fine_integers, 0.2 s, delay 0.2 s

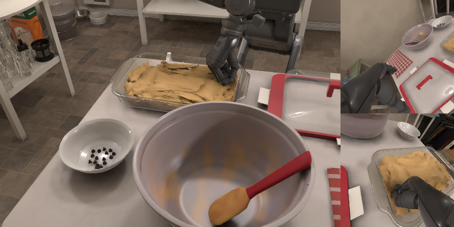R 514 37 12, -3 32 -95, 76 -61 -23, 0, tips 35 70 95, 21 42 63, 5 40 64, -10 38 59, -22 37 55. L 457 400 319, 0 0 -100, -100 0 0, 96, tips 15 12 123, 21 -106 124, 4 -106 125, -13 -107 122, -28 -104 102. Base. Camera 1280 258 558, -68 -37 -64, -44 90 -6
51404,3692,1215,-25644,-11884,-1511,0,3538,6958,9480,2062,4218,6321,531,3981,6363,-1001,3765,5875,-2221,3718,5497,45711,40030,31882,22210,-22197,1,9600,1504,1202,12307,2109,-10566,12423,400,-10620,12530,-1254,-10690,12154,-2814,-10436,10222,0,0,0

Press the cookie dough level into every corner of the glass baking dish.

50323,4495,620,-25513,-11804,-1066,0,3234,6328,10527,2051,4183,6315,550,4038,6351,-1047,3710,5863,-2120,3817,5395,45797,40085,31887,22210,-22197,21,9600,1504,1202,12307,2109,-10566,12423,400,-10620,12530,-1254,-10690,12154,-2814,-10436,10222,4,-3,-1
